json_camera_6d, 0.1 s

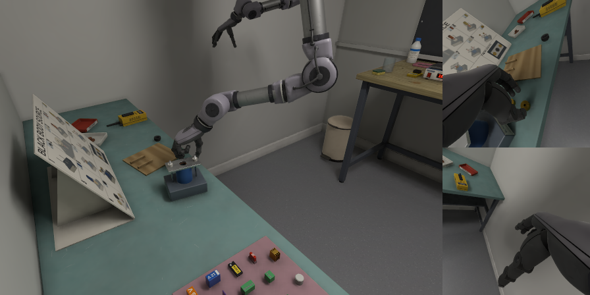R 18 -563 1484, 2 86 51, -97 -11 23, 96, tips 15 -12 123, 26 105 124, 5 106 125, -16 106 122, -40 102 103. L -115 29 966, 2 86 51, 99 6 -13, 36, tips 15 -21 124, 23 -73 126, 5 -72 126, -11 -40 66, -27 -38 60. Base. Camera 564, -2 -86 -51
{"right": {"position": [0.018, -0.563, 1.484], "rotation": [-0.255, 0.496, -0.830, -0.967, -0.111, 0.231], "gripper": 0.096, "thumb": [0.015, -0.012, 0.123], "index": [0.026, 0.105, 0.124], "middle": [0.005, 0.106, 0.125], "ring": [-0.016, 0.106, 0.122], "little": [-0.040, 0.102, 0.103]}, "left": {"position": [-0.115, 0.029, 0.966], "rotation": [0.141, -0.509, 0.849, 0.990, 0.057, -0.130], "gripper": 0.036, "thumb": [0.015, -0.021, 0.124], "index": [0.023, -0.073, 0.126], "middle": [0.005, -0.072, 0.126], "ring": [-0.011, -0.040, 0.066], "little": [-0.027, -0.038, 0.060]}, "base": [0.000, 0.000, 0.000]}

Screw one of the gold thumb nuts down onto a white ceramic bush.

{"right": {"position": [0.018, -0.563, 1.484], "rotation": [-0.255, 0.496, -0.830, -0.967, -0.111, 0.231], "gripper": 0.096, "thumb": [0.015, -0.012, 0.123], "index": [0.026, 0.105, 0.124], "middle": [0.005, 0.106, 0.125], "ring": [-0.016, 0.106, 0.122], "little": [-0.040, 0.102, 0.103]}, "left": {"position": [-0.114, 0.047, 0.976], "rotation": [0.141, -0.509, 0.849, 0.990, 0.057, -0.130], "gripper": 0.037, "thumb": [0.015, -0.021, 0.124], "index": [0.023, -0.073, 0.126], "middle": [0.005, -0.073, 0.126], "ring": [-0.011, -0.039, 0.066], "little": [-0.027, -0.038, 0.060]}, "base": [0.000, 0.000, 0.000]}
